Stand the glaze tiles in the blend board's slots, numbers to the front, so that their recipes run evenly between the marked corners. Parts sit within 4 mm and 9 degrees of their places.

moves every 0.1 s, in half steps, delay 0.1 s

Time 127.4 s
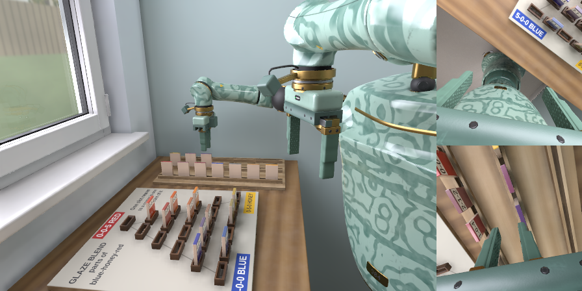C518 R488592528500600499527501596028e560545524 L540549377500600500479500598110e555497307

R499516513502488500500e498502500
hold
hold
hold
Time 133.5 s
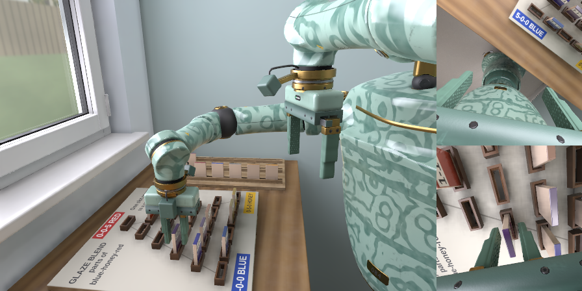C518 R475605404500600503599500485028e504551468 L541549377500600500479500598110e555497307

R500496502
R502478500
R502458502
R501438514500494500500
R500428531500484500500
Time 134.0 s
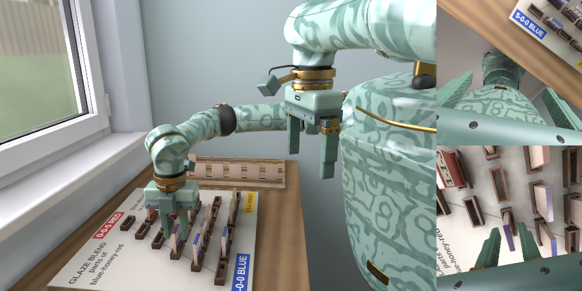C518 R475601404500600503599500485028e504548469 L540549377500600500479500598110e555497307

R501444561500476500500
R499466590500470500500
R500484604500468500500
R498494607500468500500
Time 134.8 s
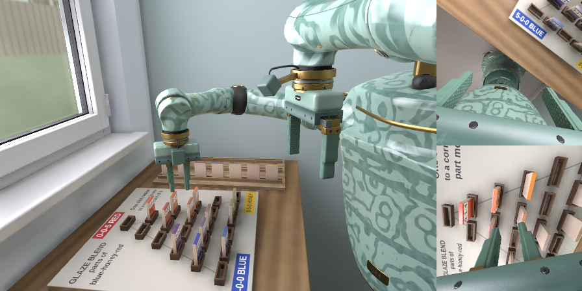C518 R474589440500600502596500527028e518539497 L541549377500600500479500598110e555497307

R500500606500468500500
R498500607502468500500
R498498607502466500500
R500498604500466500500
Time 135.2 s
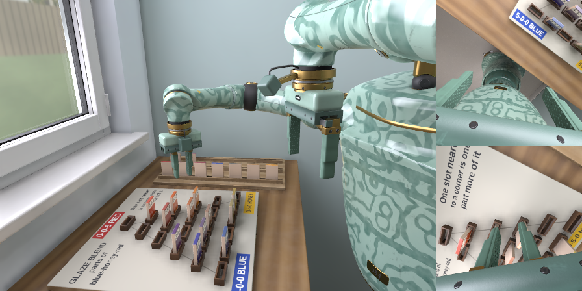C518 R474589464500600501587500550028e530540508 L541549377500600500479500598110e555497307

R500498604500466502500
R498500607502468502500
R498500607502468500500
R500498604502466500500
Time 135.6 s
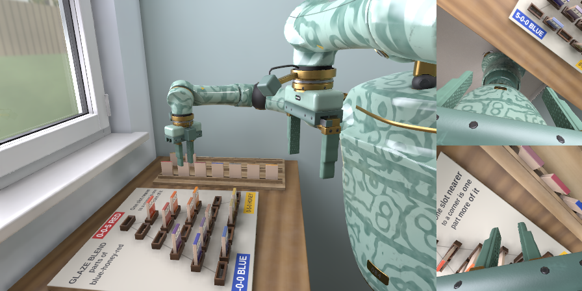C518 R473589487499600501572500570028e540541515 L541549377500600500479500598110e555497307

R500498604502466500500
R498500607502466500500
R498502607500468500500
R499504602500468500500
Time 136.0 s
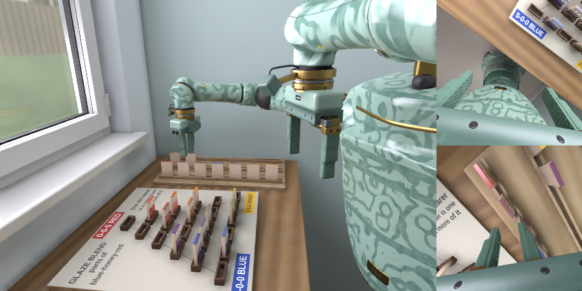C518 R473589510500600500552500586028e545541518 L541549377500600500479500598110e555497307

R499510592502466502500
R498516576502466502500
R499522551502472500500
R498524527502478500500
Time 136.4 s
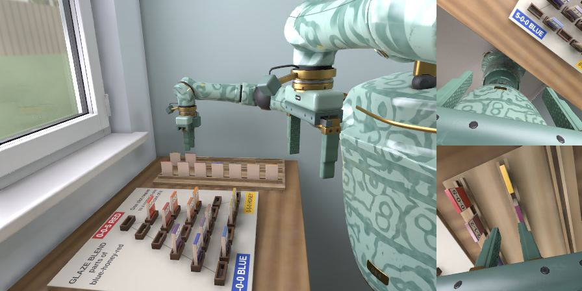C518 R473591531500600500529500596028e544542518 L541549377500600500479500598110e555497307

R498514509
R498502500502496502500
hold
hold
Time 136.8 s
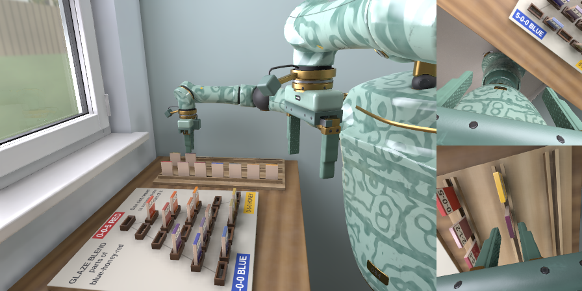C518 R472594534500600500519500598028e543542517 L541549377500600500479500598110e555497307

R502500500
hold
R502508500
R502524500
R502538502
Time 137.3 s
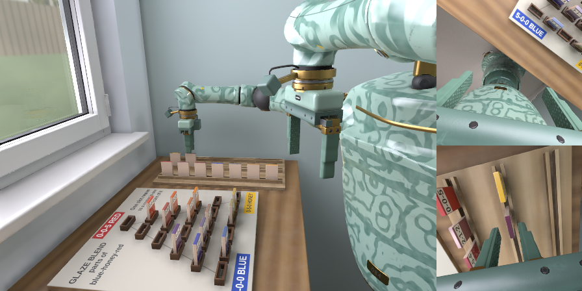C518 R473596534500600501519499598028e543543517 L541549377500600500479500598110e555497307

R502546502
R502540500
R500524500
R500510500
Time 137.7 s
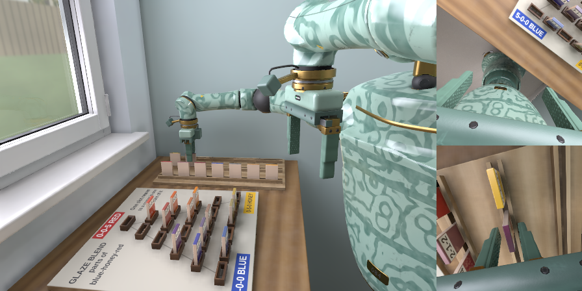C518 R473604534500600501519499598028e543544517 L541549377500600500479500598110e555497307

hold
R502500500
R502500500498500500472
hold
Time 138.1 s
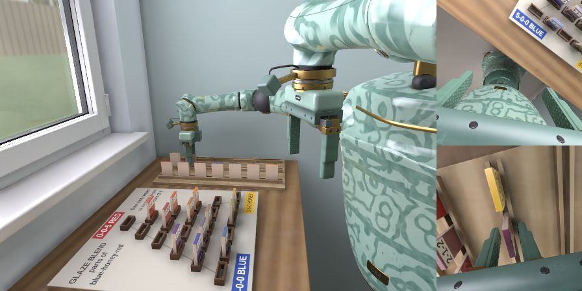C518 R473606534500600501519499598028e543544517 L541549377500600500479500598110e555497307

R500498500500500500500
hold
R500496500
R502482500
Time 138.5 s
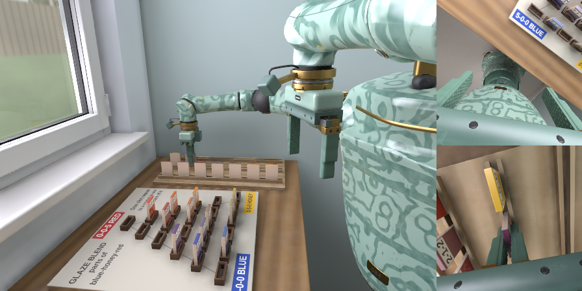C518 R473606534500600500519500598007e543544517 L540549377500600500479500598110e555497307

R502466498500502500500
R502444498500508500500
R501426494500516500500
R500420469500526500500
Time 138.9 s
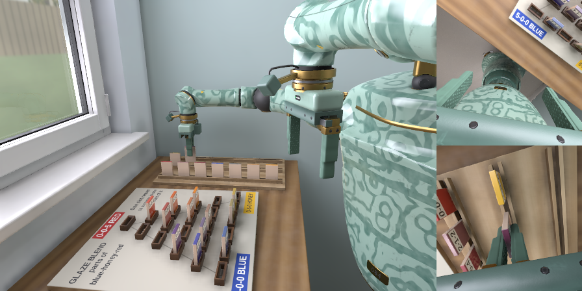C518 R473595534500600500525500597007e544542517 L540549377500600500479500598110e555497307

R496424442500532498500
R494446413500532498500
R492472395500532500500
R491490389500532500500
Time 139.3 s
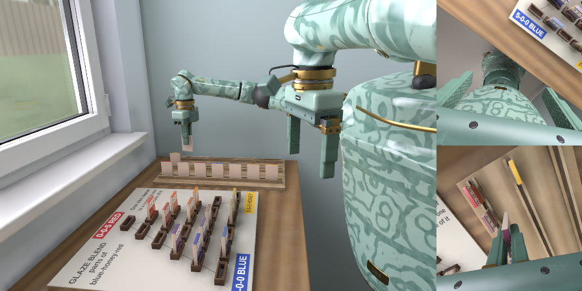C518 R472583519500600501545499589007e543541517 L541549377500600500479500598110e555497307

R490498388498532498500
R490500386498532498500
R490500388498532500500
R490500388498532500500e464490477
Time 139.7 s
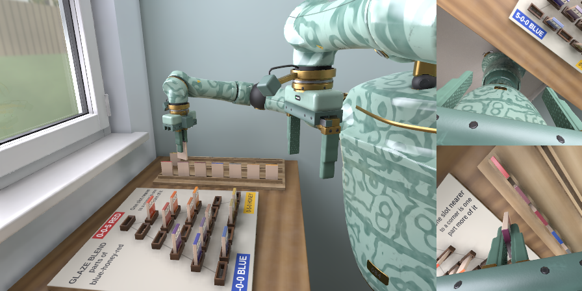C518 R469583495500600501565499576007e539540515 L540549377500600500479500598110e555497307

R492500387498534500500e454492469
R492498387500534500500
R491500389500532498500
R490498388498532498500
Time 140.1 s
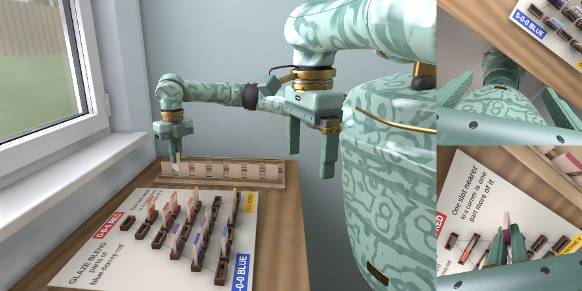C518 R467583471500600502582499557007e530540508 L540549377500600500479500598110e555497307

R491500389498532500500
R491500389500532500500
R491498389500534500500
R491498389498534500500
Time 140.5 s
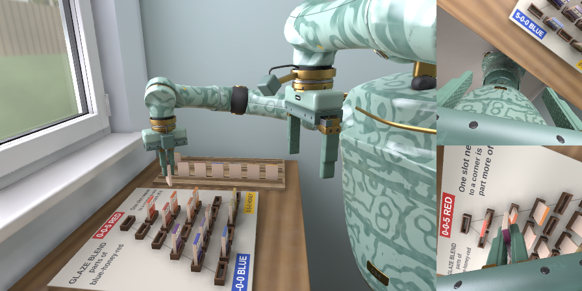C518 R465583446501600502594499535007e518540496 L541549377500600500479500598110e555497307

R493502389498532500500
R492514393500532500500
R491530402500532500500
R495550427498532500500
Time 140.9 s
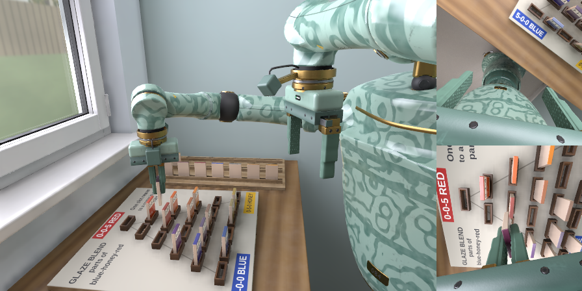C518 R463585422501600502599499510007e508542480 L541549377500600500479500598110e555497307

R497562456498532502500
R498554482500528500500
R502538498500522500500
R502518502
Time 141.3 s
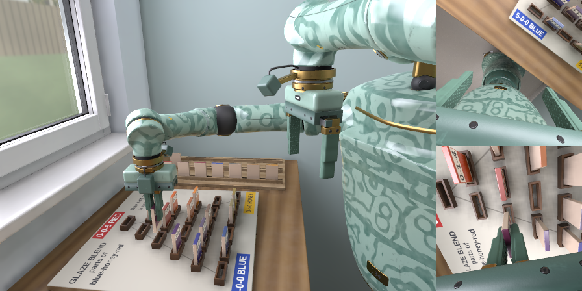C518 R462597414502600502599499488007e505550471 L540549377500600500479500598110e555497307

R500506502
R500500500500500500500
hold
hold
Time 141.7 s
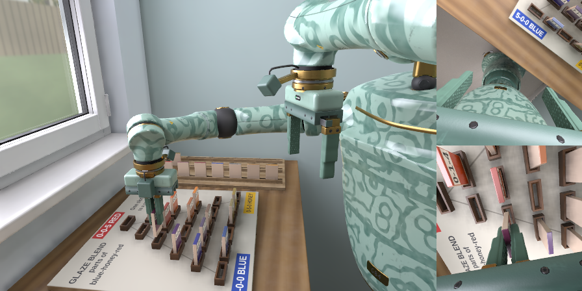C518 R462599414501600501599499485007e505552471 L540549377500600500479500598110e555497307

R502506500502502500500
R502516500503502497500
R502524500
R502528500
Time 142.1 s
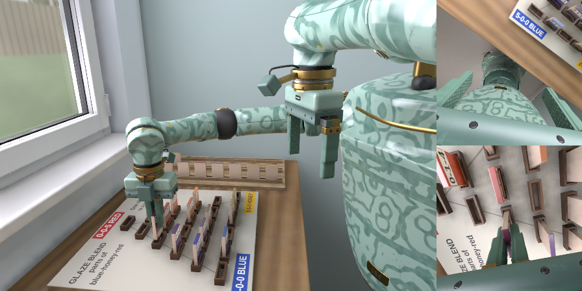C518 R462601414502600503599498484007e505552470 L541549377500600500479500598110e555497307

R502522500
R502514500500500500521
R502508500
hold
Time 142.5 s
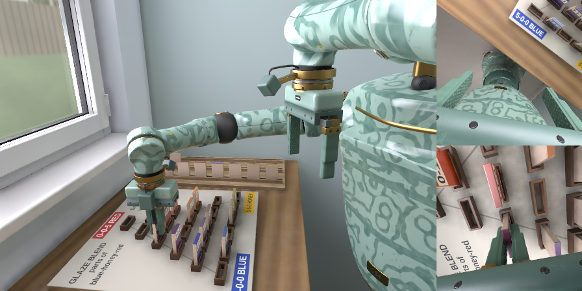C518 R463606414503600503599498485024e505555470 L541549377500600500479500598110e555497307

hold
R500494500
R500476500
R501456504
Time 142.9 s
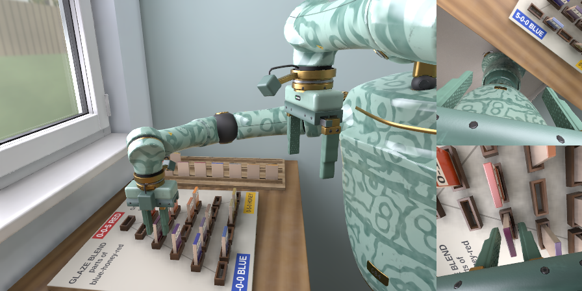C518 R462605414503600503599498485028e505555470 L540549377500600500479500598110e555497307

R501436516502492502500
R501428533504482501500
R499444564508474500500
R498466595510468500500
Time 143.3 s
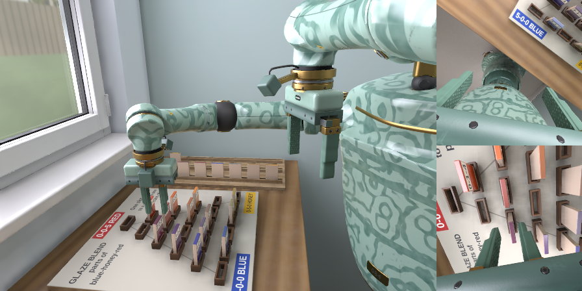C518 R462592419501600505600499494028e505547472 L541549377500600500479500598110e555497307

R497484611510464500500
R498494613510464500500
R498496613510464500500
R495498611510464500500
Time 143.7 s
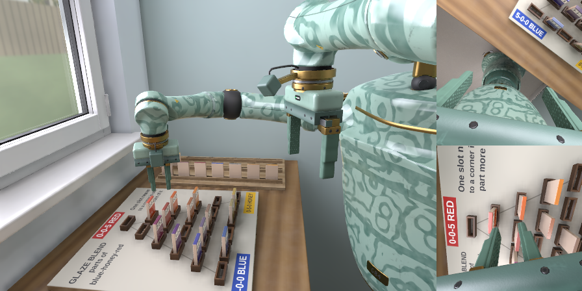C518 R461589443499599513598498520028e511541486 L541549377500600500479500598110e555497307

R495498611510464500500
R496498613508464500500
R496498613508464500500
R495498611507464503500
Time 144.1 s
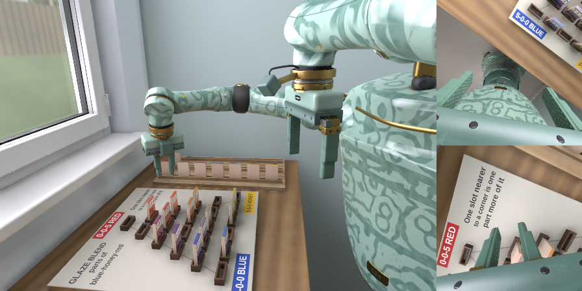C518 R460589468495598518589496546028e520539499 L540549377500600500479500598110e555497307

R497500609507464503500
R497498609504464501500
R495498610504464501500
R495498610503464503500
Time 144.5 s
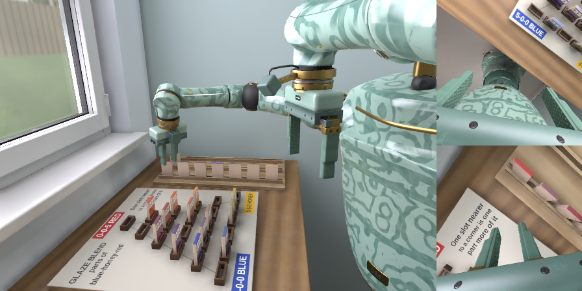C518 R459589492489598519573495568028e530540509 L541549377500600500479500598110e555497307

R495498610503464503500
R494498608501464504500
R494500608501464504500
R496502605501464504500
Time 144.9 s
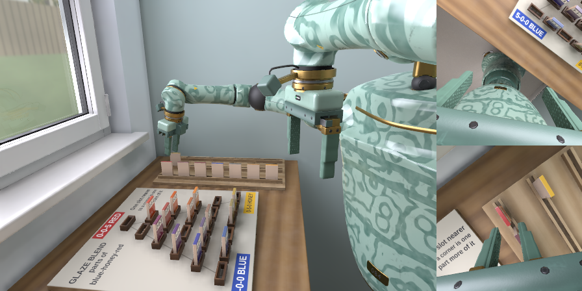C518 R457589516483597515551496586028e538541514 L541549377500600500479500598110e555497307

R497508593499464504500
R496514577497466505500
R494520550499470504500
R496522528499476504500
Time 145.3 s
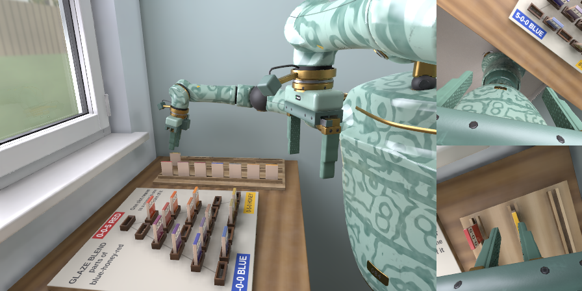C518 R457591535477597508528499596028e540542516 L541549377500600500479500598110e555497307

R500514510499486504500
hold
hold
hold
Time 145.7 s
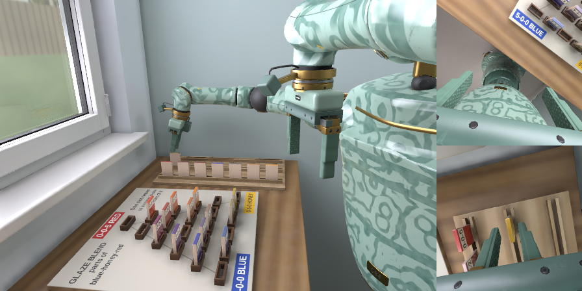C518 R456594538474597505519500598028e540543516 L541549377500600500479500598110e555497307

hold
hold
R500516500
R498536500502500498500
R498546500
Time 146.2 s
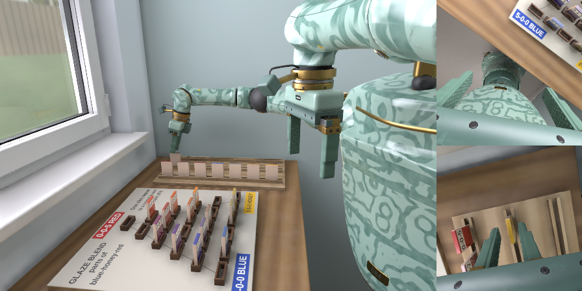C518 R456597538475597505519500598028e540543516 L541549377500600500479500598110e555497307

R500546500500500500500
R502534500
R502518500
hold
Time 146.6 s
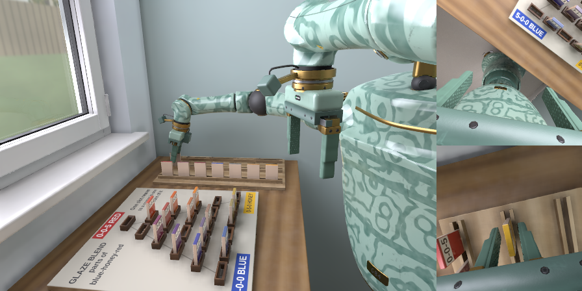C518 R456605538475597505519499598028e539546515 L541549377500600500479500598110e555497307

R500500500
R500498500500500500472
hold
hold
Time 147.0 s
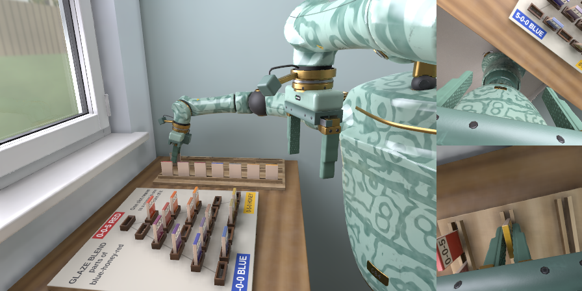C518 R456606538475597506519499598007e539546515 L541549377500600500479500598110e555497307

hold
R502496500
R502484500
R502468500500502500500
R502448502500510500500
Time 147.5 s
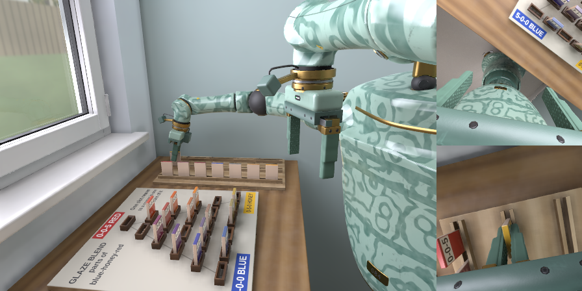C518 R456604538475597505519499598007e539545515 L540549377500600500479500598110e555497307

R504432499500518500500
R515424485500526500500
R526426468500532500500
R541444450500536500500
